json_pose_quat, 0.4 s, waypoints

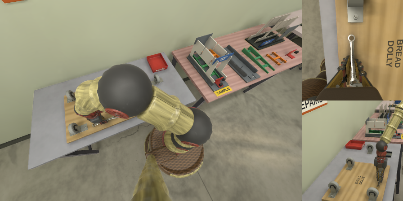R 314 461 51, 3 5 -100, 99 12 4, 13. Camera 33 179 805, 41 -13 -91, -29 -96 0
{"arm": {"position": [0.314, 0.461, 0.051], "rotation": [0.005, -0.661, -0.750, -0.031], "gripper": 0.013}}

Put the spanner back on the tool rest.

{"arm": {"position": [0.292, 0.457, 0.061], "rotation": [0.005, -0.661, -0.750, -0.030], "gripper": 0.000}}
